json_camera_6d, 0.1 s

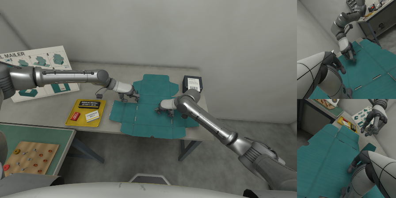R 97 100 801, -1 60 80, -94 -27 19, 26, tips 15 21 122, 17 80 123, 7 47 80, -11 43 71. L -102 11 766, 22 58 79, -98 13 17, 26, tips 15 -21 122, 17 -80 124, 7 -47 80, -11 -44 71. Base. Head 3 53. Camera 710, 0 -60 -80
{"right": {"position": [0.097, 0.100, 0.801], "rotation": [-0.327, 0.757, -0.565, -0.945, -0.268, 0.189], "gripper": 0.026, "thumb": [0.015, 0.021, 0.122], "index": [0.017, 0.080, 0.123], "middle": [0.007, 0.047, 0.080], "ring": [-0.011, 0.043, 0.071]}, "left": {"position": [-0.102, 0.011, 0.766], "rotation": [0.002, 0.808, -0.590, -0.976, 0.129, 0.173], "gripper": 0.026, "thumb": [0.015, -0.021, 0.122], "index": [0.017, -0.080, 0.124], "middle": [0.007, -0.047, 0.080], "ring": [-0.011, -0.044, 0.071]}, "base": [0.000, 0.000, 0.000], "head": [0.058, 0.931]}

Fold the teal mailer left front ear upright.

{"right": {"position": [0.098, 0.104, 0.807], "rotation": [-0.330, 0.755, -0.566, -0.944, -0.265, 0.197], "gripper": 0.027, "thumb": [0.015, 0.023, 0.123], "index": [0.015, 0.086, 0.126], "middle": [0.007, 0.046, 0.080], "ring": [-0.011, 0.043, 0.071]}, "left": {"position": [-0.123, 0.054, 0.744], "rotation": [-0.006, 0.803, -0.597, -0.985, 0.098, 0.142], "gripper": 0.026, "thumb": [0.015, -0.021, 0.122], "index": [0.017, -0.080, 0.123], "middle": [0.007, -0.047, 0.080], "ring": [-0.011, -0.043, 0.071]}, "base": [0.000, 0.000, 0.000], "head": [0.060, 0.931]}
